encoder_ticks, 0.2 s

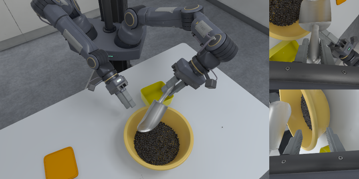R joints -27 65 21 70 123 -12 112, 584 276 112, 47 67 -57, -33 -47 -82, 48. L joints 54 52 80 44 144 -96 6, 569 417 225, 27 -60 -75, 11 -75 65, 22. Torso joints 381. Camera 1002 393 778, -59 -13 -79, -20 98 -1
1742,2782,2284,2843,3443,1908,3321,48,2664,2638,2957,2543,3691,956,2120,22,381

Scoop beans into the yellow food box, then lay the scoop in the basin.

1742,2837,2304,2778,3441,1893,3296,48,2664,2638,2958,2543,3692,957,2119,0,381
